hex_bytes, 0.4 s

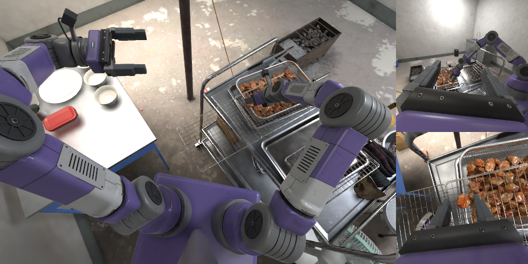R 256 771 510, -23 87 44, 89 1 45, 52. L -145 373 388, 99 7 9, 8 12 -99, 94. Camera 928, 0 92 40, 100 0 0

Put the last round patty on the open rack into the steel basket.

7387FB9D58008008005E6800800800800800800000
